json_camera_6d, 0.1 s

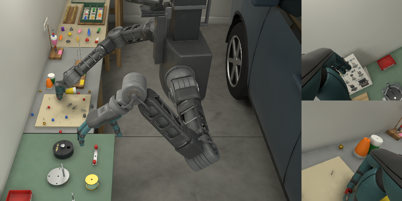R -533 -20 2092, -23 82 53, -53 -56 63, 2, tips 15 34 125, 16 58 126, 6 44 70, -10 40 62. L -159 112 1148, -4 76 65, 99 -7 14, 96, tips 15 12 123, 21 -106 124, 4 -106 125, -13 -107 122. Base. Camera 1389, 4 -76 -65
{"right": {"position": [-0.533, -0.020, 2.092], "rotation": [-0.816, 0.136, -0.563, -0.531, -0.563, 0.633], "gripper": 0.002, "thumb": [0.015, 0.034, 0.125], "index": [0.016, 0.058, 0.126], "middle": [0.006, 0.044, 0.070], "ring": [-0.010, 0.040, 0.062]}, "left": {"position": [-0.159, 0.112, 1.148], "rotation": [-0.150, -0.647, 0.748, 0.988, -0.071, 0.137], "gripper": 0.096, "thumb": [0.015, 0.012, 0.123], "index": [0.021, -0.106, 0.124], "middle": [0.004, -0.106, 0.125], "ring": [-0.013, -0.107, 0.122]}, "base": [0.000, 0.000, 0.000]}

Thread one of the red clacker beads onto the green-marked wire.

{"right": {"position": [-0.530, -0.028, 2.090], "rotation": [-0.816, 0.136, -0.562, -0.530, -0.564, 0.633], "gripper": 0.000, "thumb": [0.016, 0.039, 0.124], "index": [0.017, 0.053, 0.125], "middle": [0.006, 0.044, 0.070], "ring": [-0.010, 0.040, 0.062]}, "left": {"position": [-0.158, 0.112, 1.149], "rotation": [-0.150, -0.647, 0.748, 0.988, -0.070, 0.137], "gripper": 0.096, "thumb": [0.015, 0.012, 0.123], "index": [0.021, -0.106, 0.124], "middle": [0.004, -0.106, 0.125], "ring": [-0.013, -0.107, 0.122]}, "base": [0.000, 0.000, 0.000]}
